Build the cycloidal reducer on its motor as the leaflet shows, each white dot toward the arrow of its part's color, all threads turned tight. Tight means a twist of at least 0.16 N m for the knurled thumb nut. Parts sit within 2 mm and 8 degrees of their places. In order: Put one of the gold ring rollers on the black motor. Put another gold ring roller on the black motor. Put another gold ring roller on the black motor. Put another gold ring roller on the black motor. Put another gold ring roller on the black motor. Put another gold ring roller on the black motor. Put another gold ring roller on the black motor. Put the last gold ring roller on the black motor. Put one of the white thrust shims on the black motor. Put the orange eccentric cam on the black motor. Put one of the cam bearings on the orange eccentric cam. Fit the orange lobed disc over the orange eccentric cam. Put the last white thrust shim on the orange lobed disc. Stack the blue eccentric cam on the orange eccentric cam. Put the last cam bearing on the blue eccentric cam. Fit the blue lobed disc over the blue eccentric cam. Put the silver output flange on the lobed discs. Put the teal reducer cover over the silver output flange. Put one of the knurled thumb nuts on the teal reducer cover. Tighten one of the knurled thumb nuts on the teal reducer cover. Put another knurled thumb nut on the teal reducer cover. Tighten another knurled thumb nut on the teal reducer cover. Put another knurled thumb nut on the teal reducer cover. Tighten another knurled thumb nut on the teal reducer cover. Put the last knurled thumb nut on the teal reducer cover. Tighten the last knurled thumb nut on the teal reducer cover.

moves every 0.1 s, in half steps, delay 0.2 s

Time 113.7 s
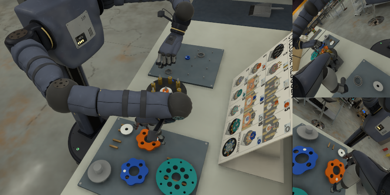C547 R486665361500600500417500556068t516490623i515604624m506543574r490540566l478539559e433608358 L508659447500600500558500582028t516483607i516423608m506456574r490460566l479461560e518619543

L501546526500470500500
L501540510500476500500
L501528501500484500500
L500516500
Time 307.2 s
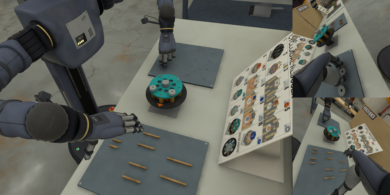C547 R465629333500600500578500563096t515474615i521619615m504621617r488621613l472617592e376595341 L505673468500600500510500600018t515470624i524437625m506438625r490460565l479461558e503617570

Li499508498r500500497
Ll501500498
Lr500500497l500500498
L500496500
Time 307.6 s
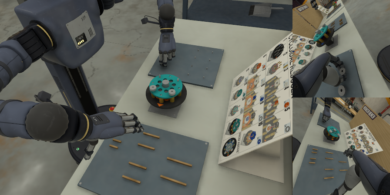C547 R465629333500600500578500563096t515474615i521619615m504621617r488621613l472617592e376595341 L505673468500600500510500600017t515469624i524437625m507438625r490460561l479461555e503617570

L500478500500498500500i499507498r500499497l500500498
L500460500500494500500
L502452496500482500500
L502452490500470500500r500499499l500499499
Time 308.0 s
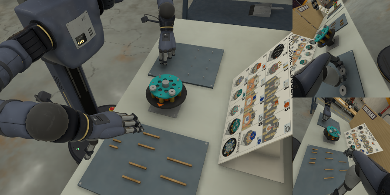C547 R465629333500600500578500563096t515474615i521619615m504621617r488621613l472617592e376595341 L505668468500600500508500600017t515469624i524437625m507438625r490460558l479461553e503616571

L504456480500464500500
L504460472500462500500
L506466465500462500500r500499499l500499499
L508470461500462500500
